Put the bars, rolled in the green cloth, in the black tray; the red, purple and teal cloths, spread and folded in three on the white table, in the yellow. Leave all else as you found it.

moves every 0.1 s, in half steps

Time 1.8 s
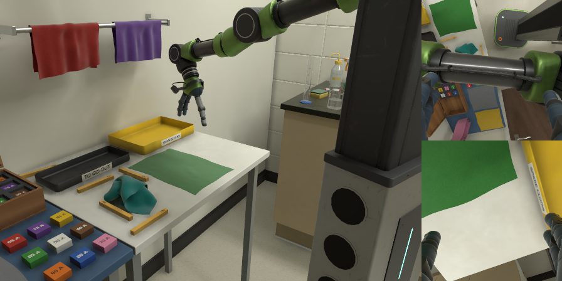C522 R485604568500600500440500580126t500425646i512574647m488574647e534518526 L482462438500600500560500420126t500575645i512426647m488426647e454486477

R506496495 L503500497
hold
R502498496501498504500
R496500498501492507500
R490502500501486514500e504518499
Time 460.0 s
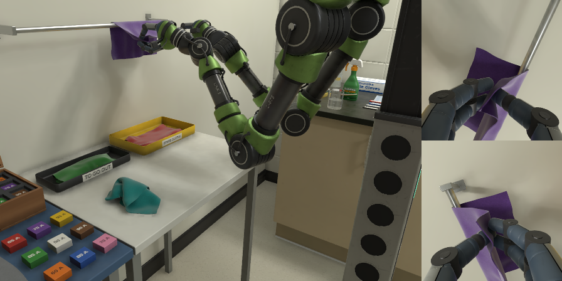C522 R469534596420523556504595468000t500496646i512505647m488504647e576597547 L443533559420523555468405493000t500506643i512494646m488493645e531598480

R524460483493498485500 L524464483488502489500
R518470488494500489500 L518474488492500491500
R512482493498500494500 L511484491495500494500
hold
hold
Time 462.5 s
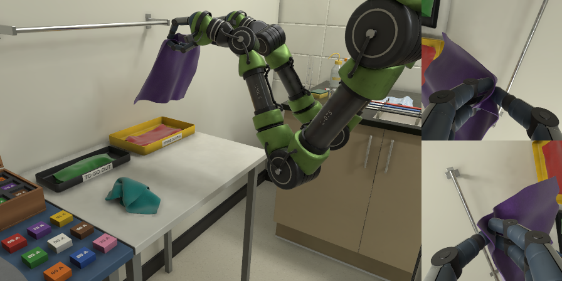C522 R496528554422530554512593465000t500496646i512504647m488504647e595595508 L470529517422531554462407499000t500506643i512494646m488493645e552596445

B500536500
B500520500
hold
hold
hold
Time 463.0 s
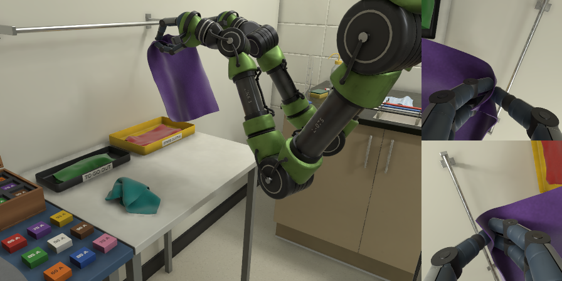C522 R491529547422531554512593465000t500496646i512504647m488504647e590595500 L465529510422531554462407499000t500506643i512494646m488493645e546596437

hold
hold
hold
hold
hold
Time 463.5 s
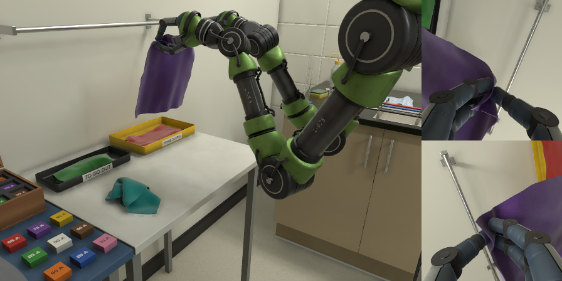C522 R490528546422531554512593465000t500496646i512504647m488504647e590595500 L464529508422531554462407499000t500506643i512494646m488493645e546596436

hold
hold
hold
hold
hold
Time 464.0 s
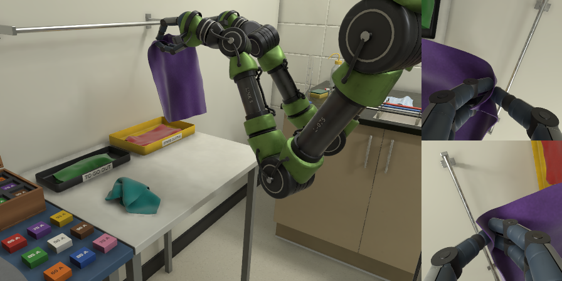C522 R491528546422530554512593465000t500496646i512504647m488504647e590595500 L465529509422531554462407499000t500506643i512494646m488493645e546596437

hold
hold
hold
hold
hold
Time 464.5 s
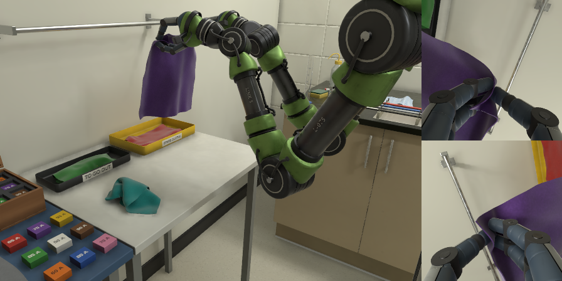C522 R491528546422531554512593465000t500496646i512504647m488504647e590595500 L465529509422531554462407499000t500506643i512494646m488493645e546596437

hold
hold
hold
hold
hold
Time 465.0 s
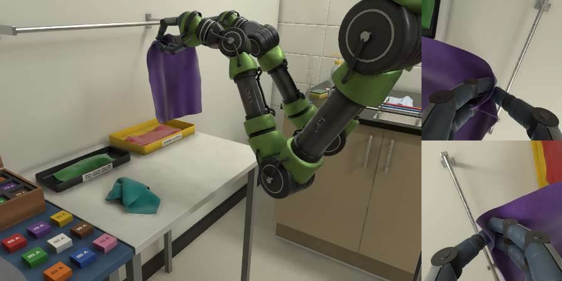C522 R491528546422531554512593465000t500496646i512504647m488504647e590595500 L465529509422531554462407499000t500506643i512494646m488493645e546596437

hold
hold
hold
hold
hold
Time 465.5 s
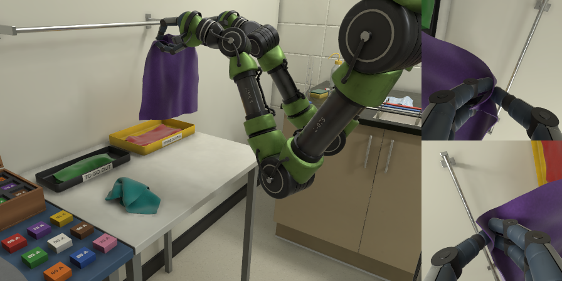C522 R491528546422531554512593465000t500496646i512504647m488504647e590595500 L465529509422531554462407499000t500506643i512494646m488493645e546596437

hold
hold
hold
hold
hold
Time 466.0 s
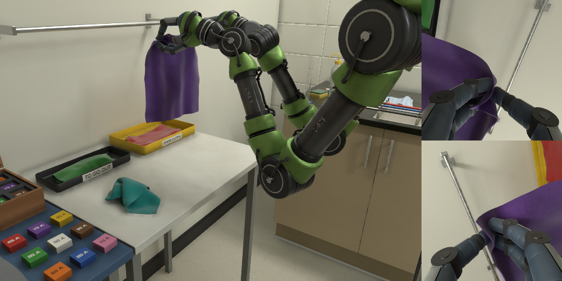C522 R491528546422531554512593465000t500496646i512504647m488504647e590595500 L465529509422531554462407499000t500506643i512494646m488493645e546596437

hold
hold
hold
hold
hold
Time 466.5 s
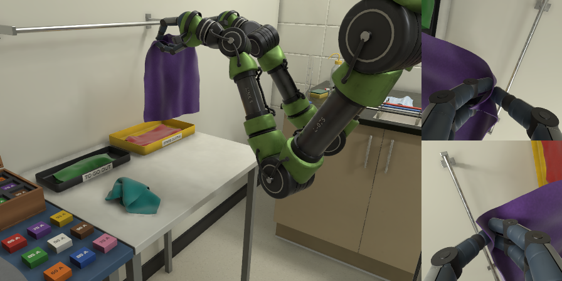C522 R491528546422531554512593465000t500496646i512504647m488504647e590595500 L465529509422531554462407499000t500506643i512494646m488493645e546596437

hold
hold
hold
hold
hold
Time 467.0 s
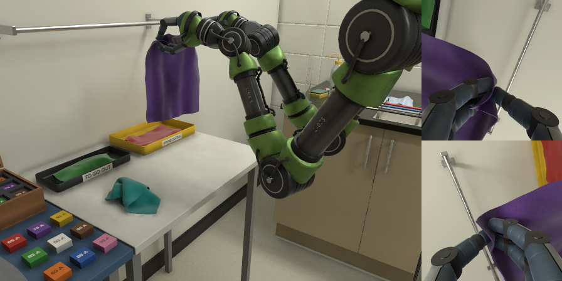C522 R491528546422531554512593465000t500496646i512504647m488504647e590595500 L465529509422531554462407499000t500506643i512494646m488493645e546596437

hold
hold
hold
hold
hold
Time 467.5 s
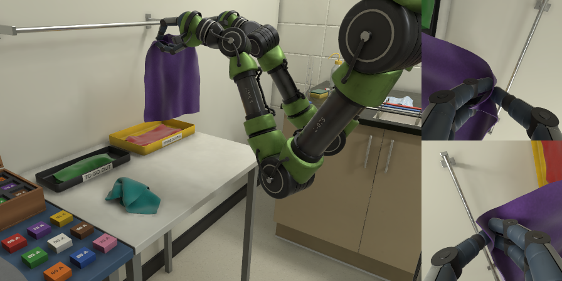C522 R491528546422531554512593465000t500496646i512504647m488504647e590595500 L465529509422531554462407499000t500506643i512494646m488493645e546596437

hold
hold
hold
hold
hold
R498502501 L498502501
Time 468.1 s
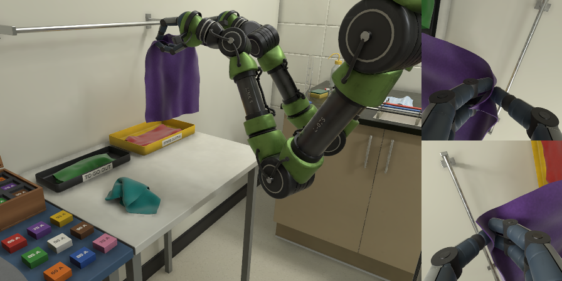C522 R491528546422531554512593465000t500496646i512504647m488504647e590595500 L465529509422531554462407499000t500506643i512494646m488493645e546596437

R494506505 L494506505
R485516513 L483516511
R477524519499500498500 L476524517499500498500
R468532524 L467532522
R460538527497500497500 L460538527499500498500
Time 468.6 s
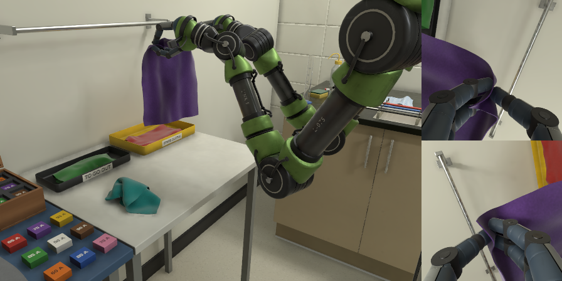C522 R487532549422531554512593464000t500496646i512504647m488504647e590595501 L461533512422532554462408499000t500506643i512494646m488493645e546596436

R456546531497500497500 L454546530497500497500
R454550535497500497500 L451552532497500497500
R451556538499500496500 L448556535497500497500
R448558537499500496500 L447560536497500497500
R448562537498500494500 L447560536497500497500
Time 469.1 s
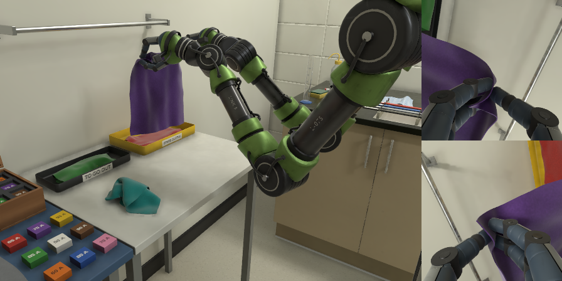C522 R476544557423534554515592463000t500496646i512504647m488504647e588593503 L449544520423535554460409501000t500506643i512494646m488493645e543594437

R451564538496500495500 L448562535496500495500
R454564535496500495500 L454562532496500495500
R458564531496500495500 L457564530496500495500
R465562526498500494500 L463560525496500495500
R472558523498500494500 L470558520496502495500
